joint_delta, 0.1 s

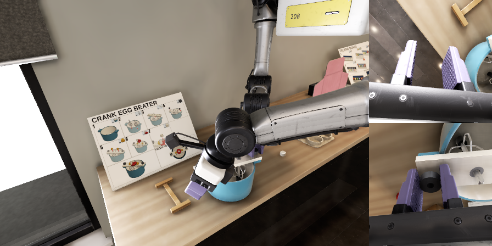R joints 9 -5 -40 93 2 -103 139, 367 30 128, 0 0 -100, 99 -15 0, 27. L joints 59 26 -77 65 -109 47 -12, 662 129 209, 33 -37 -87, -75 -67 0, 38. Torso joints 565. Base. Camera 837 458 555, -40 -81 -44, -87 49 -11

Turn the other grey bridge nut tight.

R465456557500432503719511 L500499500499500499500500 B500500500
